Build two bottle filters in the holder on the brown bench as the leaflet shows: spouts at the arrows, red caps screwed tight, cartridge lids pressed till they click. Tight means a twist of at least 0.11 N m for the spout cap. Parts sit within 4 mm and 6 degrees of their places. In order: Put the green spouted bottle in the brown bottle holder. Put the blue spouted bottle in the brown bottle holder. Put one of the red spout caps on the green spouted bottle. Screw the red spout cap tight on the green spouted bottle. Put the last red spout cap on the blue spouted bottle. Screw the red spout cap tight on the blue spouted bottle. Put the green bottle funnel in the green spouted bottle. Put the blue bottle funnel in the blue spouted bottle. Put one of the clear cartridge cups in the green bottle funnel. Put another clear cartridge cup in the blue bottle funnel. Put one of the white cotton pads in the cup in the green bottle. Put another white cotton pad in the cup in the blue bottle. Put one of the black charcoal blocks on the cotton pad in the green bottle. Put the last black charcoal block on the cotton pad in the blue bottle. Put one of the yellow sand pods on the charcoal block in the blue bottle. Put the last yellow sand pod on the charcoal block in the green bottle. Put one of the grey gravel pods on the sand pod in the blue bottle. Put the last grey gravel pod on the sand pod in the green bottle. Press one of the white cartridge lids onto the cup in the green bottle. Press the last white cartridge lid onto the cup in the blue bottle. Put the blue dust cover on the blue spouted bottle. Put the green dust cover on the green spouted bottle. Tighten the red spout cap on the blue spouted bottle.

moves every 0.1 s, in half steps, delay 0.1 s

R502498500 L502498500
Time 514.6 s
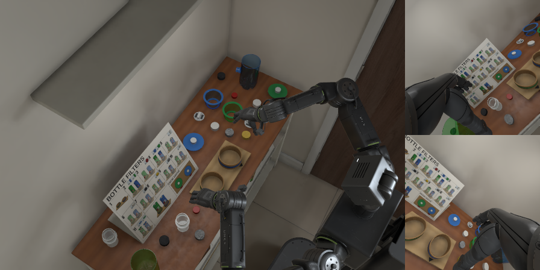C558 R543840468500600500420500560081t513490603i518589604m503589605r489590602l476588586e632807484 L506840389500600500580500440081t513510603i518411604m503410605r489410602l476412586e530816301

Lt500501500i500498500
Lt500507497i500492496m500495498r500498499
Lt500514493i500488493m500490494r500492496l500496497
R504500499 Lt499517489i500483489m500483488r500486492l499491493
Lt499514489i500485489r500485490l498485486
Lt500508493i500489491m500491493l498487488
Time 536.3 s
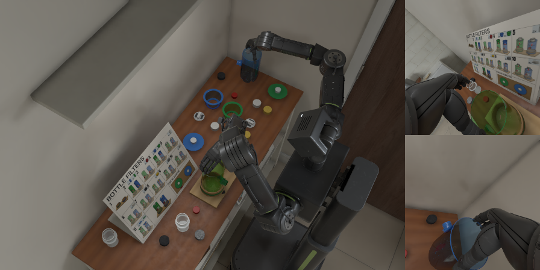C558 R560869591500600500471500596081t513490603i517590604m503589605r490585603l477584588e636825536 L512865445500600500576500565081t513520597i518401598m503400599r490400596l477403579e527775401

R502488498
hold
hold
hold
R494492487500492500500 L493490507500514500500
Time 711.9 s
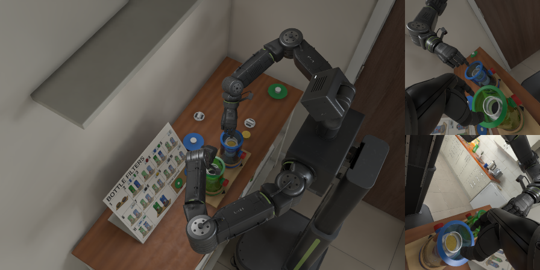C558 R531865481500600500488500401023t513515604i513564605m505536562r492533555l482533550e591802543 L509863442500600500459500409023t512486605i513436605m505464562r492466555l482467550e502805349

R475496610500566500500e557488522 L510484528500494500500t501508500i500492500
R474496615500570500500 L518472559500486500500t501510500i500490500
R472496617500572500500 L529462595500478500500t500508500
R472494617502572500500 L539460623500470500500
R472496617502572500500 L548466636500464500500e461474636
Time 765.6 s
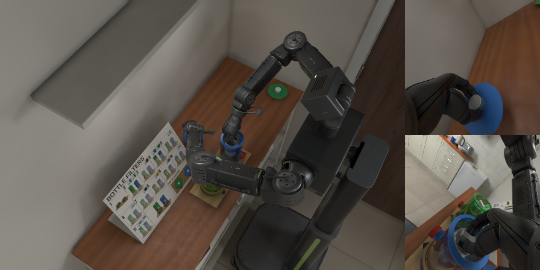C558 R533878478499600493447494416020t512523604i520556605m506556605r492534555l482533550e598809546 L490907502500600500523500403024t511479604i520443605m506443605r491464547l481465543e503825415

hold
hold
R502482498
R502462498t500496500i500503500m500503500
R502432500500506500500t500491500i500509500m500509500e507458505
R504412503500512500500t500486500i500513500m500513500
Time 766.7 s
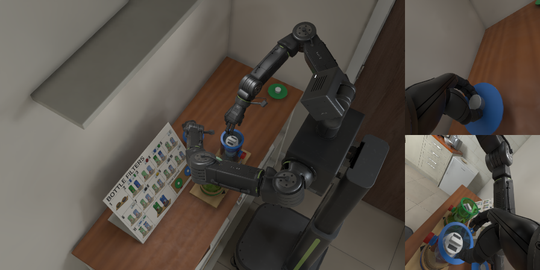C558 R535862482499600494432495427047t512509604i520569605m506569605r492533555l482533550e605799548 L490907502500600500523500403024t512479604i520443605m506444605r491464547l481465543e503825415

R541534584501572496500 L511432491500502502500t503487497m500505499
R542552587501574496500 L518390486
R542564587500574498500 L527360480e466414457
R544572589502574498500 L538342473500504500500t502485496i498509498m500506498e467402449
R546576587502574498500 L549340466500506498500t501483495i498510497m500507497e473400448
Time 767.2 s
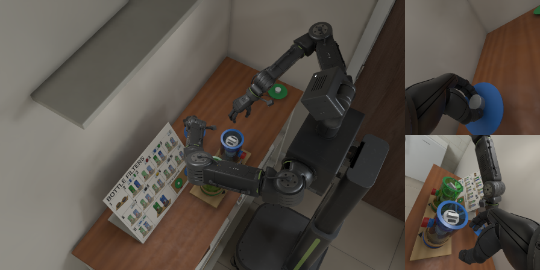C558 R542868499499600494406497467048t512509604i520569605m506569605r492533555l482533550e623803551 L492893501499600500522500403024t513480604i520443605m506444605r491464547l481465543e499817410

R546580589502574498500 L567354457498512498500t501482495e479408449
R546582589502574498500 L586374447498518498500e485418447
R548582590503574496500 L603396440498524500500i499510498m500507498
R550582590503574496500 L616420435498528500500
R552578588503574496500 L625456427498528500500
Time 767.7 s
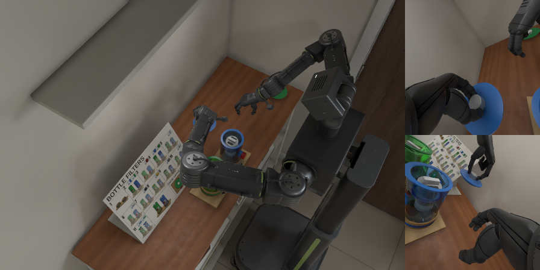C558 R550881514498600495401498510048t512509604i520569605m506569605r492533555l482533550e636811550 L503868495499600501516501401023t513479604i519443605m506444605r491464547l481465543e494799400

R554574588502574498500 L630488421498526498500e495492465
R558568589502574498500 L620514424498522498500
R560564589502574498500 L602526433498518498500
R564558590503574496500e509512495 L569524453
R566552590503574496500e505508497
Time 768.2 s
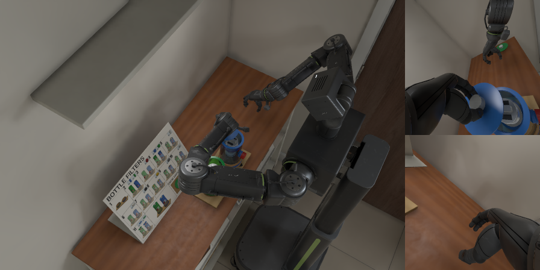C558 R561897534497600497420500560048t512509604i520569605m506569605r492533555l482533550e642816548 L528863480499600501499501400023t513479604i519443606m506444605r491464547l481465543e493798393

R568546588503574496500
R572540589503574496500
R577534587503574496500
R578526590503576496500
R583518588501576496500
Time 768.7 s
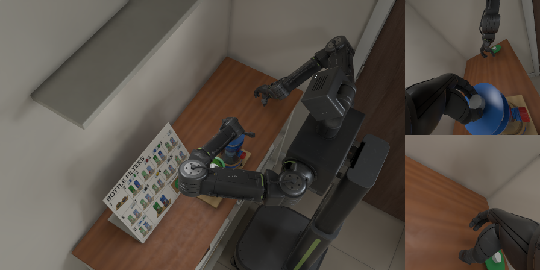C558 R574906552498600499457500590048t512509604i520569605m506569605r492533555l482533550e644817547 L532865477500600500496500400023t513479604i519443606m506444605r491464547l481465543e493799393

R587510589501574496500
R589502589500574498500
R589496585500572498500
R582490576500564498500
R570488562500552498500
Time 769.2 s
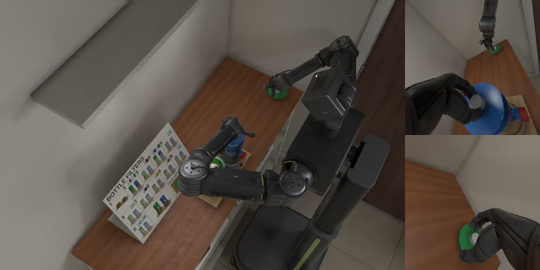C558 R590908569499600499506501600048t512509604i520569605m506569605r492533555l482533550e648816546 L532865477500600500496500400023t513479604i519443606m506444605r491464547l481465543e493799393

R547490541502536498500
hold
hold
hold
hold
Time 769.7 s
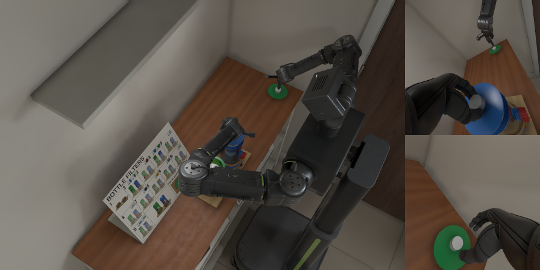C558 R599907578499600500529500596048t512509604i520569605m506569605r492533555l482533550e650815546 L532865477500600500496500400023t513479604i519443606m506444605r491464547l481465543e493799393

R502508500500500498500 L502506498t501483495
R502520500t500504500i500497500m500497500 L502512500t500485496i499509497m500506498
R502538500t500505500i500498501m500498500e473516506 L502522500t500486496
R500548500t501509499i499496500m500496499r500501498l501500499 L500526498t501487497i499508498m500505498
R500552498t500502500i500499500m500499500r500500501l501500501 L500530498
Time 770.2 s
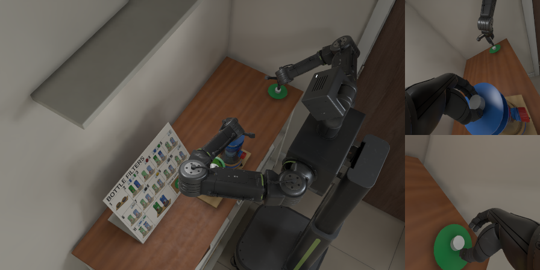C558 R599911578500600500530500595042t512512604i520567605m506567605r492533555l482533549e648816546 L533867478500600500496500400024t512479604i520443605m506444605r491464547l481465543e493801393

R500550498t500499500r500500501 L501528496i499507498
R501542496l500500501 L503524496t501487497
R503532496 L503516496t501488497
L502510498
hold
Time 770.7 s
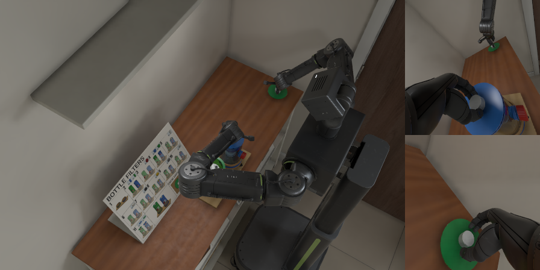C558 R599920578500600500530500596041t513513604i520566605m506567605r492534556l482533550e643820547 L533872478500600500496500400024t512480604i520443605m506444605r491464547l481465543e493805393

hold
R500500498t500503500i500497500m500497500 Lt501491498i499505499m500503499
Rt500505500i500495500m500495500 Lt500497500i500502500m500501500
Lt500501500i500499500m500499500
Rt500504500i500496500m500495500 Lt500501500i500499500m500499500
Rt500504500i500496500m500495500 Lt500501500i500498500m500498500
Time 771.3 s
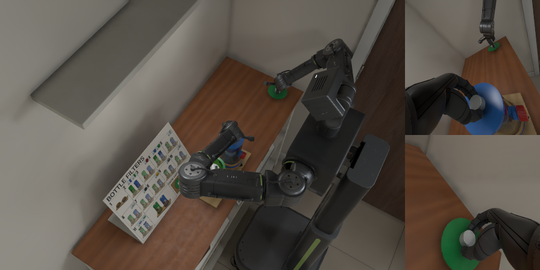C558 R599920578500600500530500595033t513517604i520562605m506562605r492534556l482533550e643821547 L533873478500600500496500400026t512481605i520442605m506443605r491464547l481465543e493805394

Ri500496500m500495500 Lt500502500i500498500m500498500
Rt500504500i500496500m500495500 Lt500505500i500495500m500493500r500501501l500501501
Rt500499500i500496500m500495500 Li500494500m500493500r500500503l500500502
Rt500502500i499500500m500499500 Lr500501503l500501503
Rt500508499i499498500m500498499r500500499l500500499 Lr500501506l501502505
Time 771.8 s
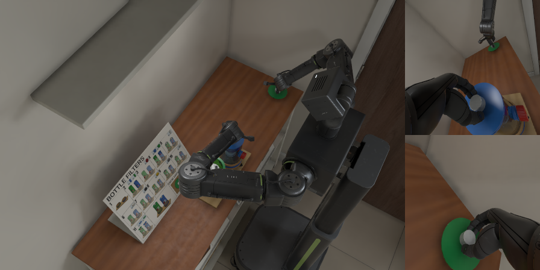C558 R599920578500600500530500595026t513519605i520557605m506556606r492534556l482533550e643821547 L533873478500600500496500400036t512485605i520437605m506436605r491465548l481465544e493805394

Rt501514497i499497499m499497498r500500497l500500498
Ri500496499m499496498 Ll500500502
R500494498t501513497i500493498m500493498l501500498 L501496496r500500502l500500501
R500478498t501512497r500500498l501500498 L501482496l500500501
R500460498r500500498 L501466496
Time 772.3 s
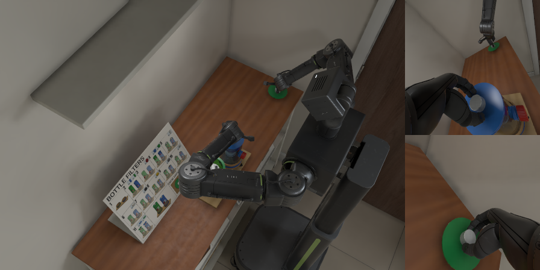C558 R599920578500600500530500595024t513521604i520558605m505557605r492534553l482533548e643821547 L533873478500600500496500400040t512487604i520435605m506434605r491466554l482467548e493805394

R501440496r500500498l500500498e516482500 L501448496l501500501e499458496
R501430496e531466498 L503440496e501452496
R500434498r500500498l500500498 L503442496e501454496
R502448498 L501454496e502464498
R500466498 L500470498
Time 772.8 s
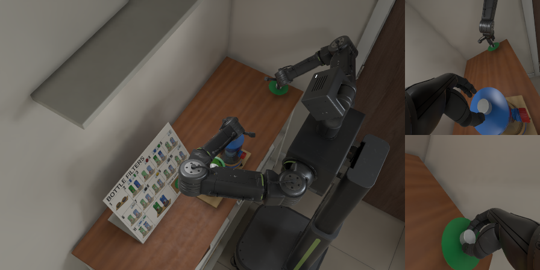C558 R599911578500600500530500595023t513521604i521557605m506557605r492533550l482533545e647816547 L533864478500600500496500400040t512487604i520435605m506434605r491466555l482467550e493799393

Rr499501498l500501499
hold
hold
L501498496
Rr500501499l500501499
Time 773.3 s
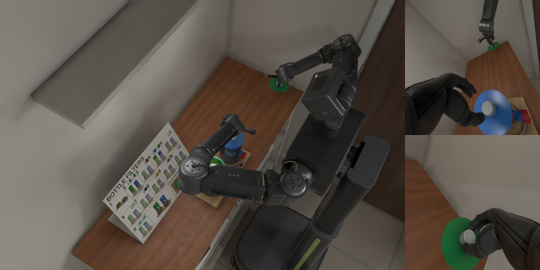C558 R599907578500600500530500595023t513521604i521557605m506557605r491534548l482534544e649814546 L533860478500600500496500400040t512487604i520435605m506434605r491466555l482467550e493796393

R497496495500498500500 L497498494
R476490481500486500500 L471492488500498500500
R447484460500472500500 L441484478500496500500
R414474437500456500500 L400472464500492500500
R388466418500444500500 L371466454502490498500
R376458408500434500500 L352460447502488500500
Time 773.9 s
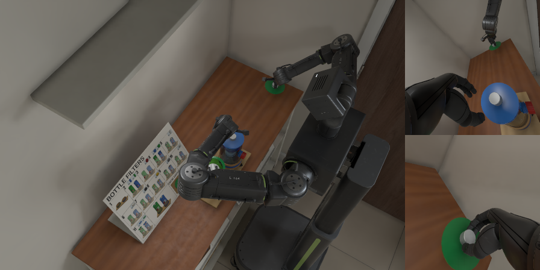C558 R591904573501600500515500599023t513521604i521557605m506557605r492535547l482535543e648814547 L523858475500600500498500400040t512487604i520435605m506434605r491466555l482467550e493794387

R370454403500430500500 L344458446500488500500
R372452401500428502500 L342458446500488500500
R376450402500428502500e444504510 L342456448500490500500e513492437
R380448403500428502500e440500510 L342458446500490500500e511498449
R384446403500428500500e438498510 L346458446500490500500
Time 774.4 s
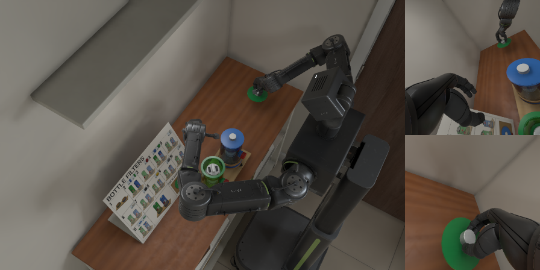C558 R566896555501600500470500595023t513521604i521557605m506557605r492535547l482535543e640816548 L493850465501600500506500400040t512487604i520435605m506434605r491466555l482467550e495791369

R391444402500428500500e440498508 L363464453
R396442403500428500500e438490508 L388472460500494502500
R402440404500430502500 L427480474502496502500
R408438404498430502500
R416438406498430502500
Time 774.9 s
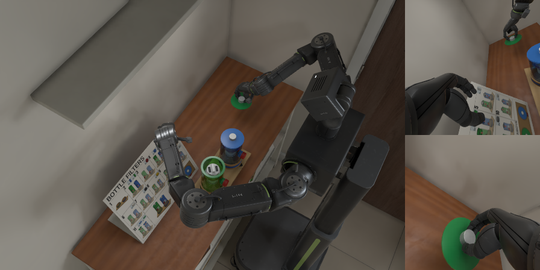C558 R545885536501600501429500571023t513521604i521557605m506557605r492535547l482535543e628815550 L470845457501600500510500401040t512487604i520435605m506434605r491466555l482467550e496792364

R422436406498428502500
R428436407500428502500
R434434408500428502500e440468498
R442434409500428502500
R450436410500428500500
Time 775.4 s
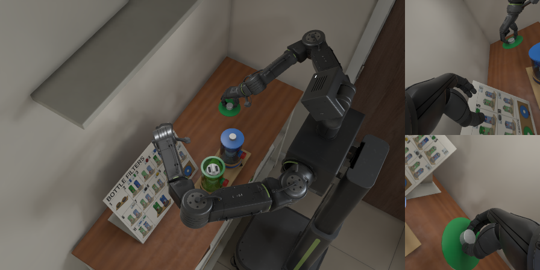C558 R531873518500600501405500530023t513521604i521557605m506557605r492535547l482535543e617812550 L469844457500600501511501401040t512487604i520435605m506434605r491466555l482467550e496792364

R456436411498428500500
R462438410498428500500
R468440409498428502500
R473444407498430502500
R477450406498430502500e440464482 Le500502502
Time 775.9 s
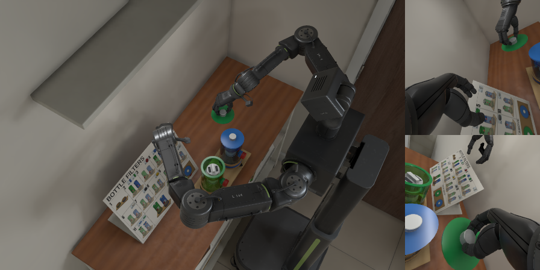C558 R523863503500600501401501487023t513521604i521557605m506557605r492535547l482535543e606805549 L469844457500600501511501401040t512487604i520435605m506434605r491466555l482467550e496792364

R479456404498430500500t502512497i498493498m499492497r500501500
R482464400498428500500
R484472399498428500500 L502498498
R485484393498428502500
R485494391498430502500
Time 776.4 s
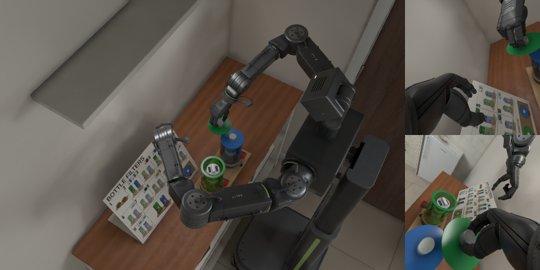C558 R519855484500600501418501443023t514521604i520557605m505556605r492536547l482535543e594799544 L469844456500600501511501401040t512487604i520435605m506434605r491466555l482467550e496792364

R484506385498430502500
R482518380500430500500e404530436
R481532374500428500500e400538423
R480542372500430502500
R480548382498438502500
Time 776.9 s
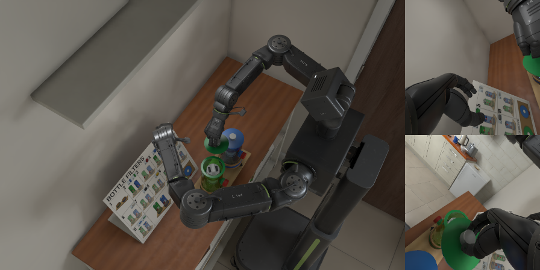C558 R514857460500600501457501410023t514521604i520557605m505555605r492536547l482535543e577803534 L469844456500600501511501401040t512487604i520435605m506434605r491466555l482467550e496792364

R484544401498450502500t499513497i499494499m500494498
R491532434498468502500
R497518463500482502500
hold
hold
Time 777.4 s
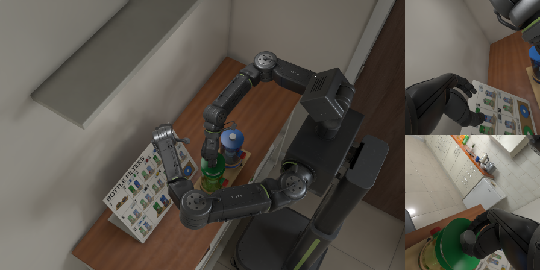C558 R512864444500600500483500401023t513521604i519557605m505556605r492536547l482535543e565811521 L469844456500600501511501401040t512487604i520435605m506434605r491466555l482467550e496792364

hold
hold
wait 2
R504498503 L504498503
R505498505 L506498503
hold
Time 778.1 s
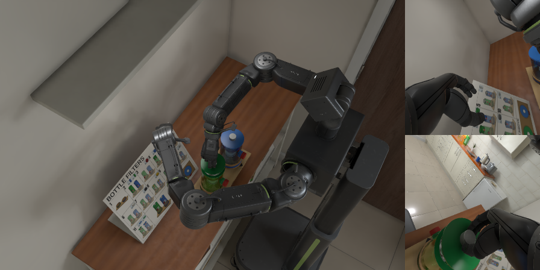C558 R511864444500600500484500401023t512521604i519557605m505556605r492536547l482535543e564812520 L469844456500600501511501401040t512487604i520435605m506434605r491466555l482467550e496792364

L506498503
hold
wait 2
R504506501
R504514501
R504522501
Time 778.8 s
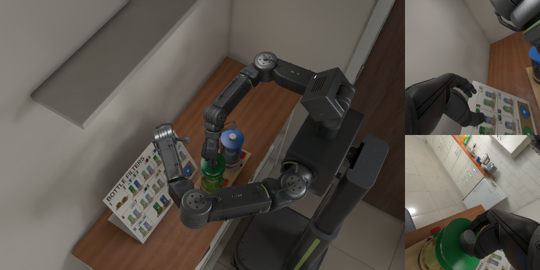C558 R512865444500600500484500401023t512521604i519557605m505556605r492536547l482535543e564812520 L469844457500600501511501401040t512487604i520435605m506434605r491466555l482467550e496792364

R504528501
R502532500
R502532500
R502526500
R504518501t500509498i500495499m500495498
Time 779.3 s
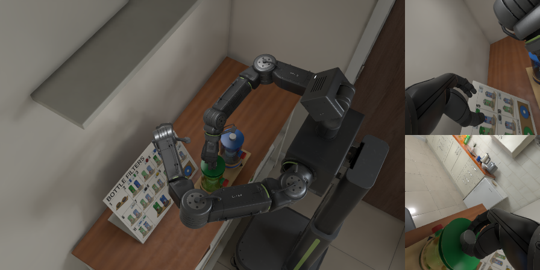C558 R512870444500600500484500401023t512521604i519557605m505556605r492536547l482535543e565815520 L469844457500600501511501401040t512487604i520435605m506434605r491466555l482467550e496792364

R504510501t500503500i500498500m500498500
Rt500499500i500501500m500501500
Rt500499500i500502500m500501500
Rt500499500i500502500m500502500
Rt500498500i500503500m500502500
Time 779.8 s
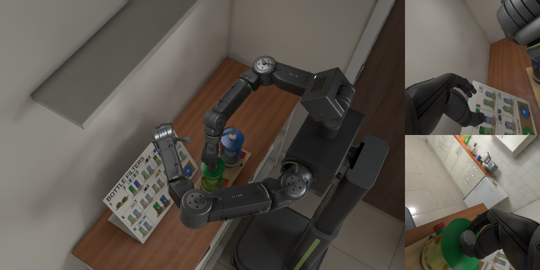C558 R512873444500600500484500401026t512519605i520558605m505557606r492536547l482535543e565817519 L469844457500600501511501401040t512487604i520435605m506434605r491466555l482467550e496792364

Rt500495500i500505500m500507500r500499501l500499501
Rt500494500i500506500m500507500r500499504l500500502
Rt500496500r500499503l500499503
Rr500499506l501498503
Rl501499504
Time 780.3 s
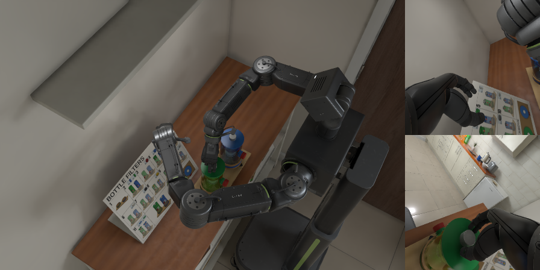C558 R512873444500600500484500401039t512513605i520565605m505565606r492535550l482535545e565817519 L469844457500600501511501401040t512487604i520435605m506434605r491466555l482467550e496792364

Rl500500503
Rr500500502l500500502
Rl500500501
Rl500500501
Rl500500501
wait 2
R504484501e496486499
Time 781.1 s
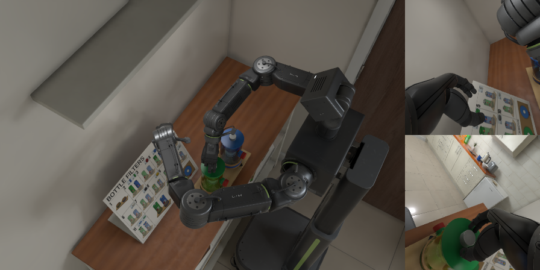C558 R512873444500600500484500401040t512513605i520565605m505565606r492534555l482533550e565817519 L469844457500600501511501401040t512487604i520435605m506434605r491466555l482467550e496792364

R504466501
R502434500
R502410500500502500500
R500392500
R500388500500504498500e497442504
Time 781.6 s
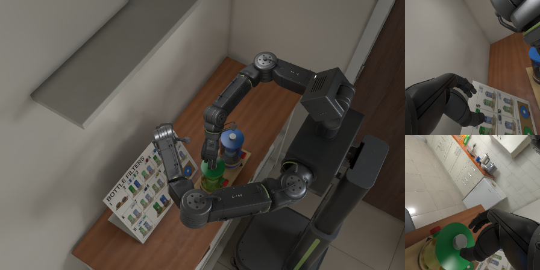C558 R511863444500600500483500401040t512513605i520565605m505565606r492534555l482533550e564812520 L469844457500600501511501401040t512487604i520435605m506434605r491466555l482467550e496792364

R504398501e499444504
R510412501e501452504
R510426501498498500500e502464502
R504436501498496500500e497472495
R502456500
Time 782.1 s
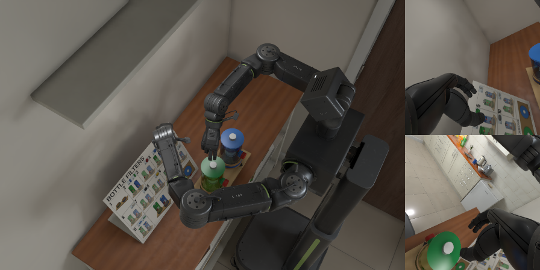C558 R512845444500600500482500402040t512513605i520565605m505565606r492534555l482533550e565801521 L469844457500600501511501401040t512487604i520435605m506434605r491466555l482467550e496792364

R500474500
R502488500
hold
hold
hold
R524528501499492510500t500495500i500505500m500505500
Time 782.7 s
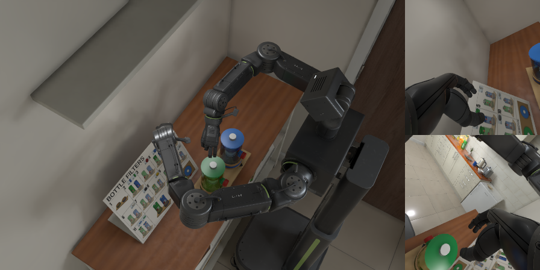C558 R512841444500600499483499401040t512513605i520565605m505565606r492534555l482533550e564799521 L469844457500600501511501401040t512487604i520435605m506434605r491466555l482467550e496792364

R546560500497486524500t500494500i500506500m500506500
R579594501494480540500
R603612502493478553500
R614610506492482557500
R614596508492490555500
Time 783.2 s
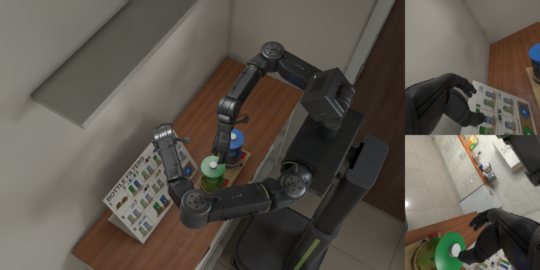C558 R521855444480598496493495400052t512507605i520571605m505571606r492534555l482533550e571806528 L469844457500600501511501401040t512487604i520435605m506434605r491466555l482467550e496792364

R604578510493498550500
R593566513496504546500
R584562518498510542500
R578564523502516541500
R573566528504522541500
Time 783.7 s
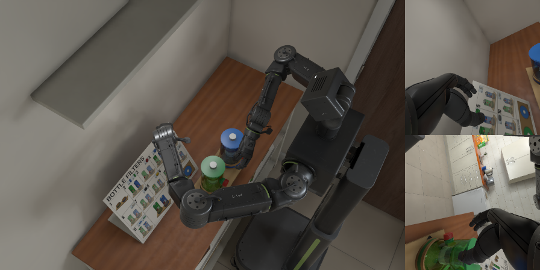C558 R539870447450586494496490401052t512507605i520571605m505571606r492534555l482533550e589822539 L469844457500600501511501401040t512487604i520435605m506434605r491466555l482467550e496792364

R570568534506526541500
R566566535511530540500
R561566537515534538500
R553562538517538537500
R545560537519540537500
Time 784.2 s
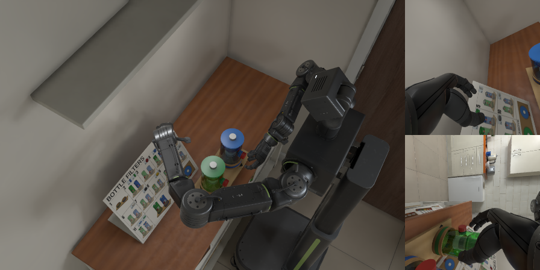C558 R550882454430571509480492402052t512507605i520571605m505571606r492534555l482533550e618844538 L469844457500600501511501401040t512487604i520435605m506434605r491466555l482467550e496792364

R537554538523542538500
R530550534527544536500e598554435
R522540529528544534500e569548437
R513528522524538528500e545542442
R506516513517528521500
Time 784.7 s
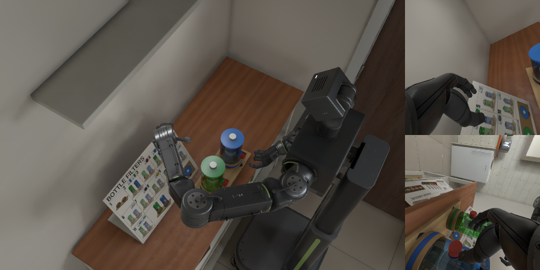C558 R556892462422550538455498411052t512507605i520571605m505571606r492534555l482533550e640855528 L469844457500600501511501401040t512487604i520435605m506434605r491466555l482467550e496792364

hold
hold
hold
hold
hold
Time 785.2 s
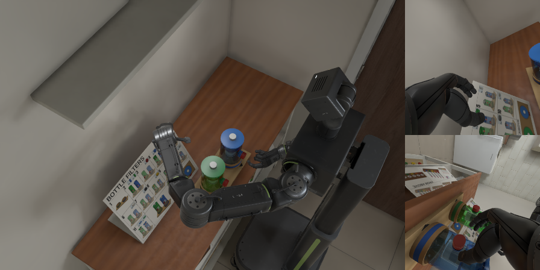C558 R557893463423542548447500415052t512507605i520571605m505571606r492534555l482533550e644859523 L469844457500600501511501401040t512487604i520435605m506434605r491466555l482467550e496792364

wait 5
R494502503
R485506508
R474512513
R469516518
R467518522
R469518522500500498500
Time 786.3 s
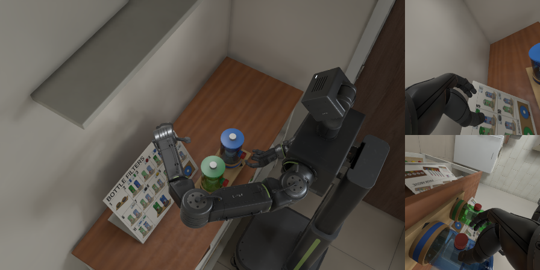C558 R554894465423542548447500415052t512507605i520571605m505571606r492534555l482533550e642859523 L469844457500600501511501401040t512487604i520435605m506434605r491466555l482467550e496792364

R473514518
R482510514
R489506507
hold
hold
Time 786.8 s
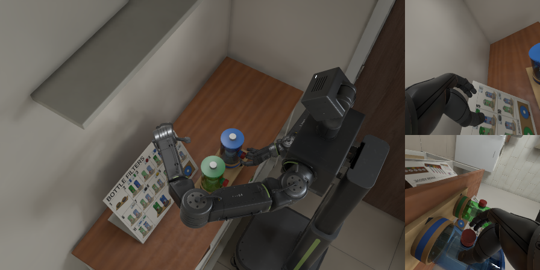C558 R548897468423543548447500415052t512507605i520571605m505571606r492534555l482533550e639859524 L469844457500600501511501401040t512487604i520435605m506434605r491466555l482467550e496792364

R502500500t500502500i500498500m500497500
Rt500508500i500492500m500491500
Rt500511500i500488500m500489500
Rt500510500i500493500m500494500
Rt500504500i500495500m500496500
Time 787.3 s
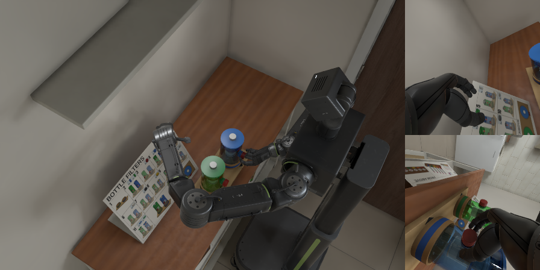C558 R548897468423543548447500415038t512513605i520564606m505563606r492534555l482533550e639860524 L469844457500600501511501401040t512487604i520435605m506434605r491466555l482467550e496792364

Rt500500499
Rt501504499i500496499m500495499r500500499l501500499
Rt501506499i500496499r500500497l501500498
Ri500496499
Rm500497499l500500498
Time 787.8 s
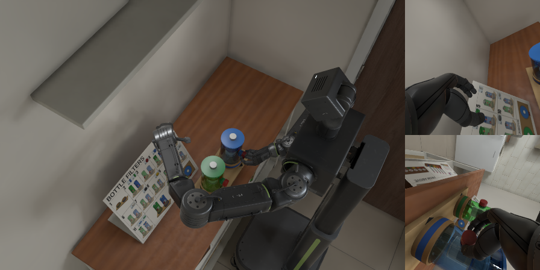C558 R548897468423543548447500415028t513518604i520559605m505558605r492534554l482533549e639860524 L469844457500600501511501401040t512487604i520435605m506434605r491466555l482467550e496792364

Rt500505499m500496499r500500498l500500498
Rr500500498l500500498
Rt500504499m500497499r500501498
Rt500503500i499498500m500498500
Rr500501500
Rt500503500l500500501
Rt500502500i500499500r500500501
Rm500499500r500500502
Rt500501500l500500501
hold
Rt500501500i500499500m500499500r500500499
